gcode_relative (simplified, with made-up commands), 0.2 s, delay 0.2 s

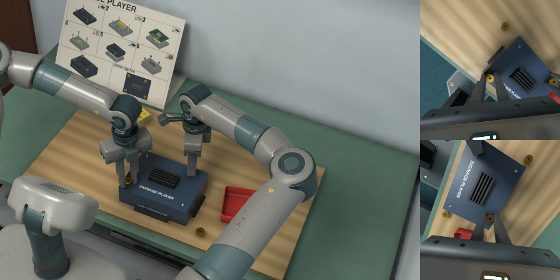R 617 -54 895, 0 0 -100, 93 36 0, 22. L 498 85 894, 0 0 -100, 79 -61 1, 24. Base. Camera -455 -482 2214, 65 23 -72, 40 -91 7

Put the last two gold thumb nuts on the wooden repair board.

T1 G91 G1 X-0.2 Y-0.2 Z1.4 A-0.4 B0.1 C12.4 S12.7
T2 G91 G1 X-0.3 Y-0.2 Z0.8 A0.2 B0.1 C0.4 S13.3
